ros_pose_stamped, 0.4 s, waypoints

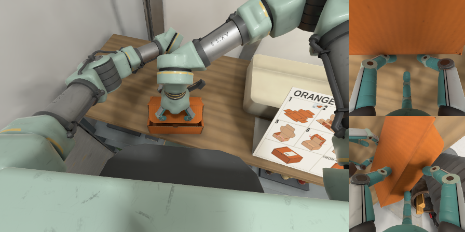R 388 31 998, 16 1 -99, -98 -7 -16, 76, tips 0 -46 146, 40 23 147, -39 24 147. L 542 62 896, -26 -2 -97, -54 83 13, 50, tips 0 33 147, 28 -18 146, -29 -17 146. Base. Head 5 60. Camera 94 7 1478, 50 5 -87, 9 -100 0
right_pose: {position: {x: 0.3879, y: 0.0312, z: 0.9978}, orientation: {x: -0.729, y: 0.679, z: -0.057, w: 0.059}}
right_gripper: {position: 0.0757}
right_thumb: {thumb_x: 0.0000, thumb_y: -0.0455, thumb_z: 0.1461}
right_index: {index_x: 0.0399, index_y: 0.0230, index_z: 0.1466}
right_middle: {middle_x: -0.0391, middle_y: 0.0241, middle_z: 0.1466}
left_pose: {position: {x: 0.5422, y: 0.0619, z: 0.8963}, orientation: {x: 0.290, y: -0.948, z: -0.030, w: 0.128}}
left_gripper: {position: 0.0500}
left_thumb: {thumb_x: 0.0000, thumb_y: 0.0331, thumb_z: 0.1467}
left_index: {index_x: 0.0275, index_y: -0.0181, index_z: 0.1465}
left_middle: {middle_x: -0.0285, middle_y: -0.0165, middle_z: 0.1464}
base: {forward: 0.0000, left: 0.0000, turn_left: 0.000}
head: {pan: 0.095, tilt: 1.044}

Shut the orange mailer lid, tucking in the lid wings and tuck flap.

right_pose: {position: {x: 0.3938, y: 0.0318, z: 0.9758}, orientation: {x: -0.726, y: 0.676, z: -0.085, w: 0.093}}
right_gripper: {position: 0.0747}
right_thumb: {thumb_x: 0.0000, thumb_y: -0.0452, thumb_z: 0.1461}
right_index: {index_x: 0.0404, index_y: 0.0234, index_z: 0.1469}
right_middle: {middle_x: -0.0401, middle_y: 0.0230, middle_z: 0.1467}
left_pose: {position: {x: 0.5407, y: 0.0612, z: 0.8963}, orientation: {x: 0.289, y: -0.948, z: -0.030, w: 0.129}}
left_gripper: {position: 0.0503}
left_thumb: {thumb_x: 0.0000, thumb_y: 0.0333, thumb_z: 0.1465}
left_index: {index_x: 0.0295, index_y: -0.0151, index_z: 0.1465}
left_middle: {middle_x: -0.0288, middle_y: -0.0166, middle_z: 0.1464}
base: {forward: 0.0001, left: 0.0004, turn_left: 0.000}
